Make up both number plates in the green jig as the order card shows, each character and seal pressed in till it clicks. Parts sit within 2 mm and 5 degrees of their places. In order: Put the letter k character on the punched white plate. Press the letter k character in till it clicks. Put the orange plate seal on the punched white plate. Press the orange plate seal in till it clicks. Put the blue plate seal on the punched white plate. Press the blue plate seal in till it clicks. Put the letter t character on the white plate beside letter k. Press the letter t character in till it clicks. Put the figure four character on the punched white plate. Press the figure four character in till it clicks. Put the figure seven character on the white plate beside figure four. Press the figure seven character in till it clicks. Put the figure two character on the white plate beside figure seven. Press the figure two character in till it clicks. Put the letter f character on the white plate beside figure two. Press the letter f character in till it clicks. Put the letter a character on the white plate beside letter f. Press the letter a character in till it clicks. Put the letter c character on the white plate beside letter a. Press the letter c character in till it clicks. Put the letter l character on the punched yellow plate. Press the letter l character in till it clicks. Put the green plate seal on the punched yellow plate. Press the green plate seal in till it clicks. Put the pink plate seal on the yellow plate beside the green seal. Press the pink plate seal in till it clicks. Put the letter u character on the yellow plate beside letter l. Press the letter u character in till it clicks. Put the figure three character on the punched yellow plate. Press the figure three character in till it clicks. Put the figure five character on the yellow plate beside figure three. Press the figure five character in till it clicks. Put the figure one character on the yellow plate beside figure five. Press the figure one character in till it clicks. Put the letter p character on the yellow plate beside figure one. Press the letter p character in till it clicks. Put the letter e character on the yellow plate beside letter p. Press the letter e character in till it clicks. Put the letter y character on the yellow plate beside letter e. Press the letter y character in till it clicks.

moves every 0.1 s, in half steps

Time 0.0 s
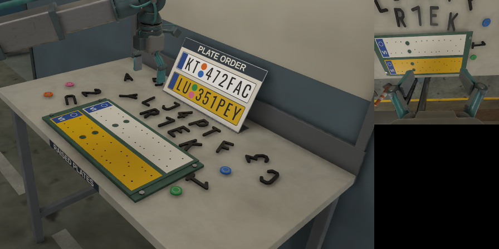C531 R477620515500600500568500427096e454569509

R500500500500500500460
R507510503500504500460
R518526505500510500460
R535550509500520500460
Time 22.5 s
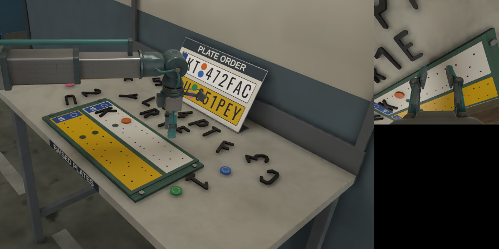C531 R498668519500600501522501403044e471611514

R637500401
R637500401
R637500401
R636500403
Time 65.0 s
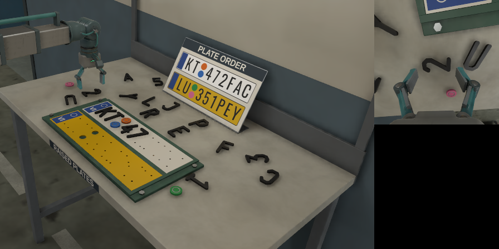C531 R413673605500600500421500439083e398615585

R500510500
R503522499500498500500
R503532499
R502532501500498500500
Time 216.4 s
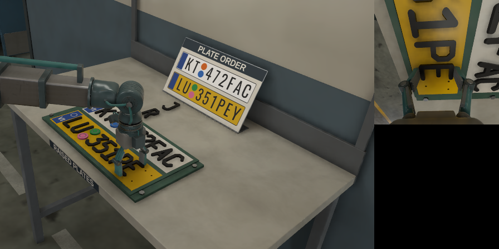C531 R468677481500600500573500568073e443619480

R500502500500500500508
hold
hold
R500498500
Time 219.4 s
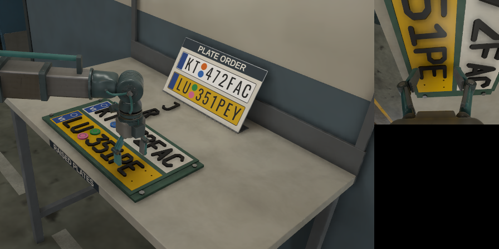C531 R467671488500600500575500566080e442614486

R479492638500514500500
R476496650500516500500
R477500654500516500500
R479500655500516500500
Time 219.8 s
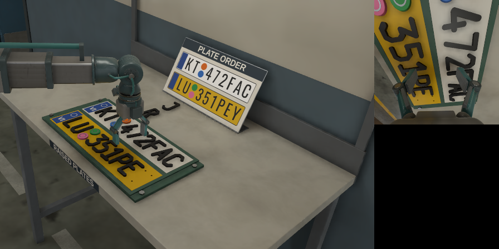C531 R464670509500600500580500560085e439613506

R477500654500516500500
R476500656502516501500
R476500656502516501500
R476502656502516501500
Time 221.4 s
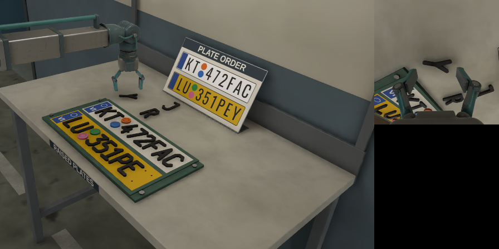C531 R450673602500600499596500530085e432615585

hold
hold
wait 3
R500512500500498500500
R500524500
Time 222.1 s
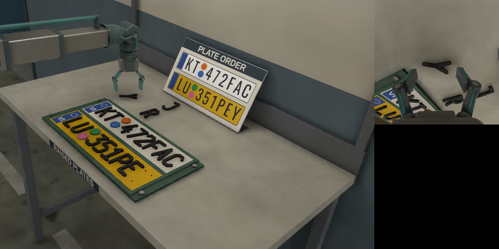C531 R451674602500600500595500530085e432615585

R500534500
R500534500
R500528500
R500524500
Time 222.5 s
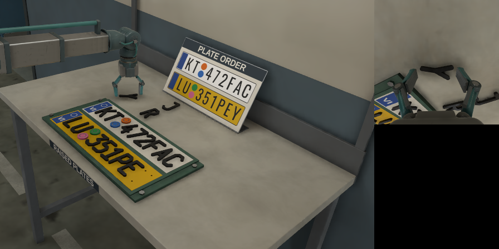C531 R451679602500600499595500530085e432620585

hold
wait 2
R500500500500500500460
R500500500500500500460
R500500500500500500460
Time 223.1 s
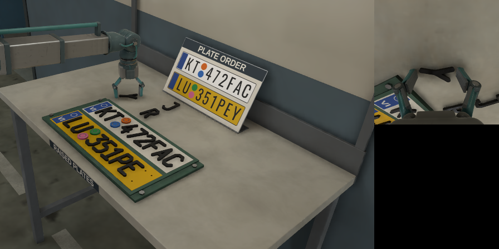C531 R451681602500600500595500530085e432622585

hold
R500500500500500500460
R500500500500500500490
R500500500500500500490
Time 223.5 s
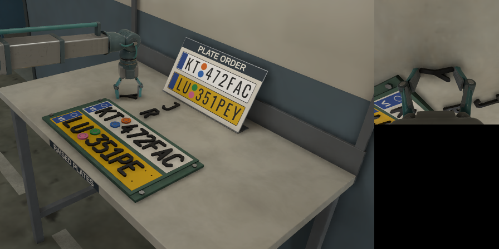C531 R451680602500600500595500530075e432622585

R500500500500500500490
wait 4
R500480500
R501460496500498500500
R505448476500496500500
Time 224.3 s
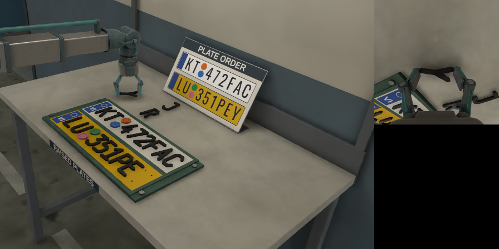C531 R451678602500600500595500530075e432619585

R509452448500492500500
R518462408500486500500
R524476376500482500500
R529486354500478500500
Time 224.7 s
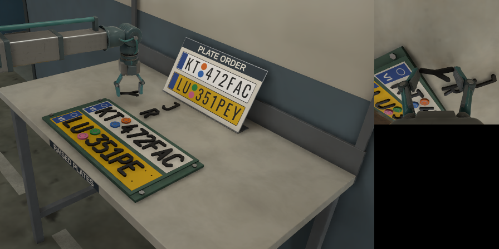C531 R453671589500600500593500537075e434613573

R531494343500476500500
R533498337500476500500
R532500334500476500500
R532500334498476499500
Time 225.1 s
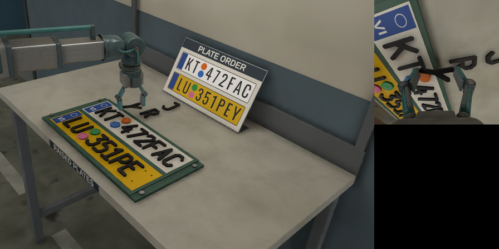C531 R459670558500600501586500551075e437613549

R532500334498474499500
R532500334498474499500
R534500335498474499500
R534500335498476499500
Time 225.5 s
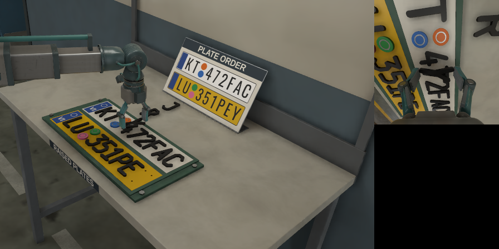C531 R464670533500600500578500562075e441613524

R533500337498476499500
R531500336500476500500
R532500334500476500500
R532500334498474499500
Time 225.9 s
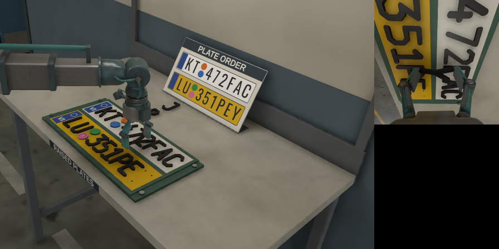C531 R470670502500600501567499574075e445613500

R532500339498476499500
R528508356498478499500
R524516383498482499500
R517518418498488499500
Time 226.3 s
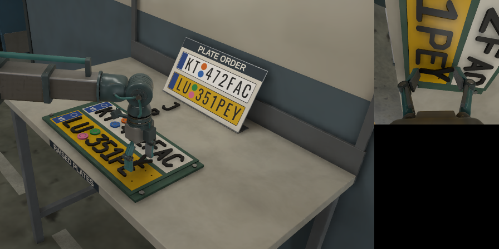C531 R475672478500600500557499582075e449614479

R511516449498492499500
R504510474
hold
hold
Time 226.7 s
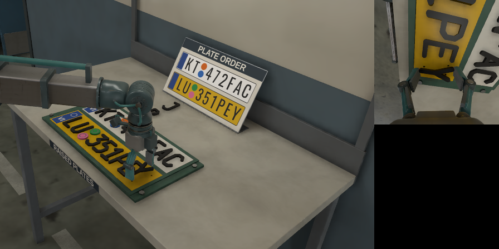C531 R476673473501600500555500583075e450615473

hold
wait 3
R503504499
R505508498
R505512498
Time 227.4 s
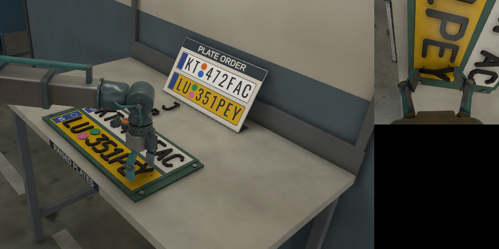C531 R476674473501600500555500583075e451616473

R505512498
R503512499
R503514499
R500514500
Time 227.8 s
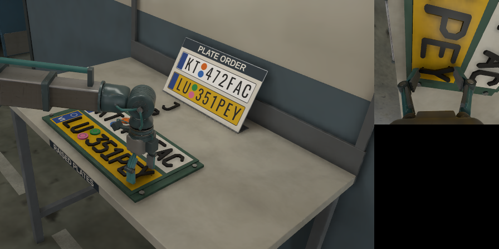C531 R477676473501600500555500583075e451618473

R500514500
hold
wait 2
R500502500500500500510
R500502500500500500508
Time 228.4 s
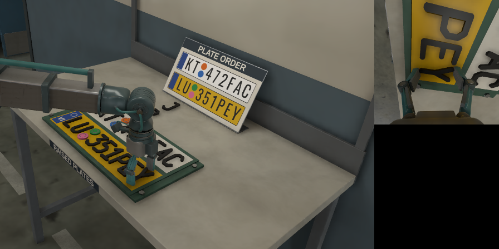C531 R476678473501600500555500583075e451619473

hold
hold
hold
hold
R500498500
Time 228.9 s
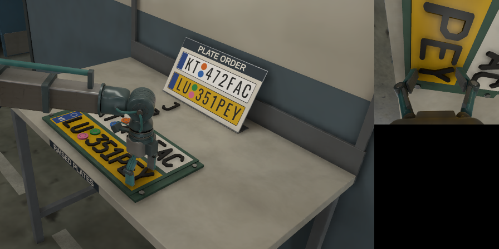C531 R476678473501600500555500583083e451619473

R500484500
R500472500
R498474499
R499484497
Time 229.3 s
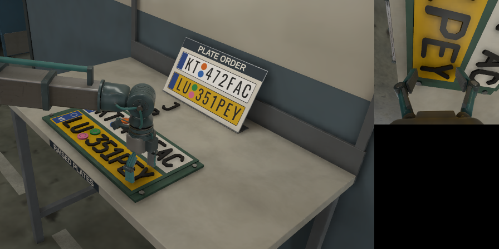C531 R476675473501600500555500583083e451616473

hold
hold
R500500500500500500460
R500500500500500500460
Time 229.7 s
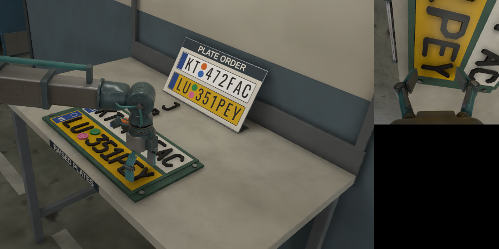C531 R476674473501600500555500583083e451616473

R500500500500500500460
R500500500500500500460
R500500500500500500464
hold
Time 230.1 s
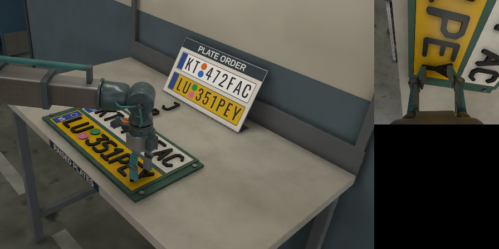C531 R476674473501600500555500583040e451616473

hold
hold
R500502500
R500506500
R500514500
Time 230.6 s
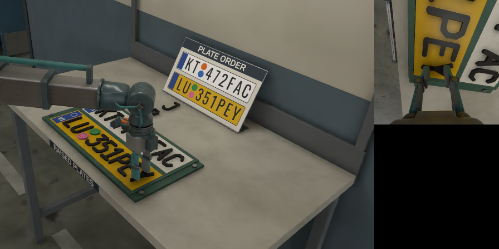C531 R476674473501600500555500583032e451616473

R500524500
R500536500
R500538500
hold
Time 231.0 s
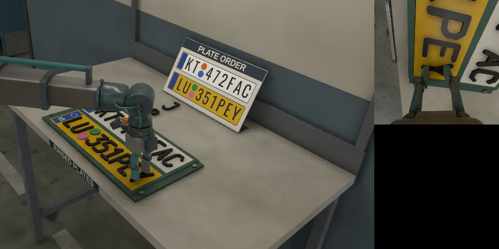C531 R476675472501600500555499583033e451617473

hold
hold
R501512503499500502503
R501488503
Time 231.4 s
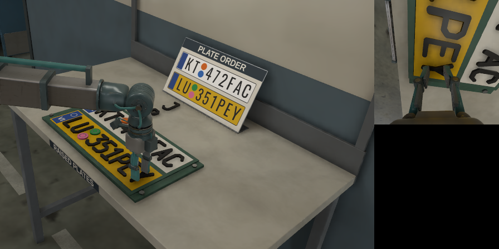C531 R476674472501600500555500583032e451617473

R501464503
R500436500500500500540
R498410499500500500540
R500396500500500500540
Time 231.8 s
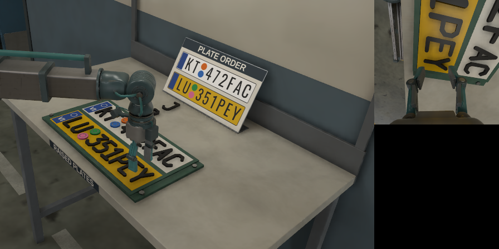C531 R476664473500600500555500583060e451609473

R500388500500500500540
R500388500500500500529
R500404500
R500426500
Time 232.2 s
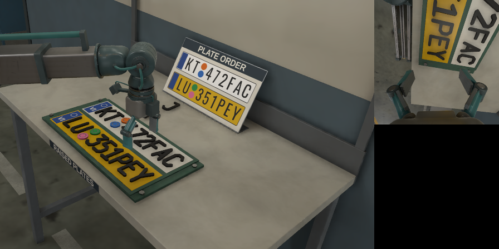C531 R476646473501600500555500583096e451593473

R500454500
hold
hold
hold
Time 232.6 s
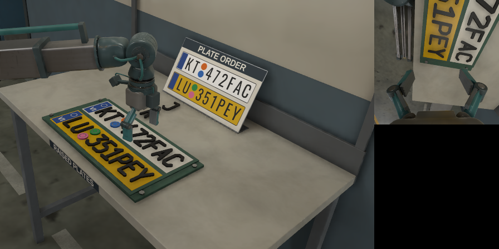C531 R476641473501600500555500583095e451588473

hold
hold
hold
hold
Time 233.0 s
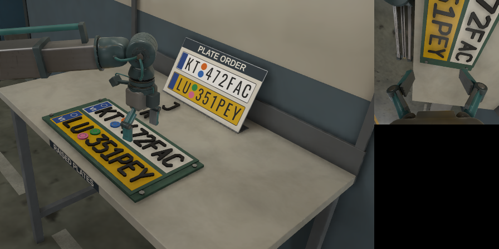C531 R476641473500600500555500583095e451588473

hold
hold
hold
hold
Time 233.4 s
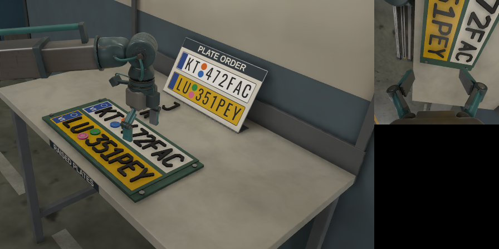C531 R476642473500600500555500583095e451588473

done
